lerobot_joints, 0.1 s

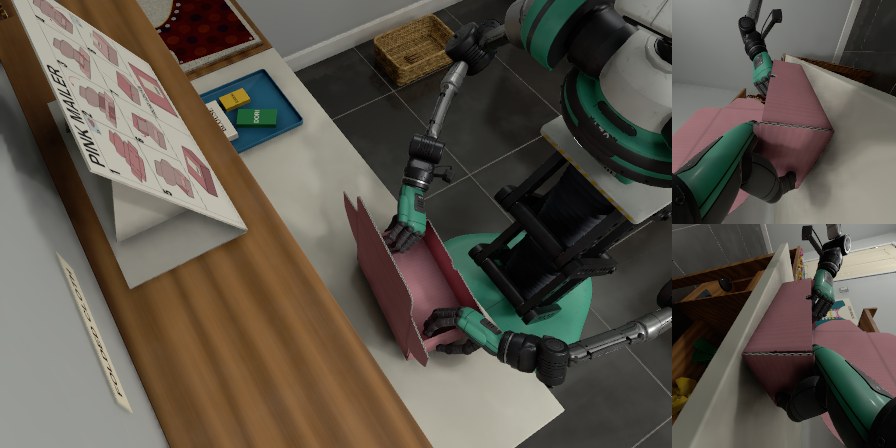R joints 4 42 -27 119 36 -35 -52, 469 -124 827, 68 -6 -73, 21 97 12, 4, tips 13 36 123, 21 54 123, 4 56 125, -12 59 121, -27 60 110. L joints 8 20 -8 101 76 -58 -108, 507 106 836, 67 -29 -69, 13 95 -28, 24, tips 15 -29 123, 21 -69 125, 4 -68 126, -12 -67 121, -28 -64 109. Torso joints 276. Base. Camera 876 307 1884, -27 -43 -86, -86 52 1
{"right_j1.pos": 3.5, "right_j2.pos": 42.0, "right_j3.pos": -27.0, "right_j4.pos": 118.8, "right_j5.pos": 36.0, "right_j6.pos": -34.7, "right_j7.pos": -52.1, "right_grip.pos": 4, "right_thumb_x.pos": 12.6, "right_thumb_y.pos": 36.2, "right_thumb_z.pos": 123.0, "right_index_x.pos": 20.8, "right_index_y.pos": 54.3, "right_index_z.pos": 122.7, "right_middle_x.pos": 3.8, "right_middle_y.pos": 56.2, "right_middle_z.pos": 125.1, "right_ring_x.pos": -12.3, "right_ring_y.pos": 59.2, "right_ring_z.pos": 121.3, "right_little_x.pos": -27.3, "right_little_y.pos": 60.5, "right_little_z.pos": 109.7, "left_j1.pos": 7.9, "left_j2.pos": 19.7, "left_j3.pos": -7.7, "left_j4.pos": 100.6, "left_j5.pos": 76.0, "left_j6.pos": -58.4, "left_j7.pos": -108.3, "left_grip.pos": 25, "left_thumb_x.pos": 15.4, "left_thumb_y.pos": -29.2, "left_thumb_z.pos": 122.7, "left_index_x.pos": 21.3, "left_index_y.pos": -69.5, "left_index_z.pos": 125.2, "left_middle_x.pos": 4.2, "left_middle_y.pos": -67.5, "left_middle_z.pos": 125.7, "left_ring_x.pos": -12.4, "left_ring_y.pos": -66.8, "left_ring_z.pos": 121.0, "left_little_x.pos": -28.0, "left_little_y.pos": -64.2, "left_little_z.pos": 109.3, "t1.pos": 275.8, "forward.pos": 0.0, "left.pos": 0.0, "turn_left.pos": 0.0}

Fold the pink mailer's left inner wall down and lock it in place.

{"right_j1.pos": 2.2, "right_j2.pos": 42.8, "right_j3.pos": -27.2, "right_j4.pos": 117.9, "right_j5.pos": 37.0, "right_j6.pos": -29.6, "right_j7.pos": -53.9, "right_grip.pos": 0, "right_thumb_x.pos": 15.1, "right_thumb_y.pos": 51.1, "right_thumb_z.pos": 117.5, "right_index_x.pos": 20.7, "right_index_y.pos": 52.3, "right_index_z.pos": 121.7, "right_middle_x.pos": 4.4, "right_middle_y.pos": 49.7, "right_middle_z.pos": 122.1, "right_ring_x.pos": -12.2, "right_ring_y.pos": 58.2, "right_ring_z.pos": 121.3, "right_little_x.pos": -26.7, "right_little_y.pos": 56.4, "right_little_z.pos": 108.7, "left_j1.pos": 8.0, "left_j2.pos": 20.3, "left_j3.pos": -9.1, "left_j4.pos": 100.4, "left_j5.pos": 71.9, "left_j6.pos": -56.9, "left_j7.pos": -108.0, "left_grip.pos": 7, "left_thumb_x.pos": 16.3, "left_thumb_y.pos": -34.0, "left_thumb_z.pos": 121.7, "left_index_x.pos": 21.2, "left_index_y.pos": -66.2, "left_index_z.pos": 124.2, "left_middle_x.pos": 4.3, "left_middle_y.pos": -60.9, "left_middle_z.pos": 123.7, "left_ring_x.pos": -12.4, "left_ring_y.pos": -66.3, "left_ring_z.pos": 120.8, "left_little_x.pos": -28.0, "left_little_y.pos": -64.1, "left_little_z.pos": 109.3, "t1.pos": 275.5, "forward.pos": -0.1, "left.pos": 0.0, "turn_left.pos": 0.0}
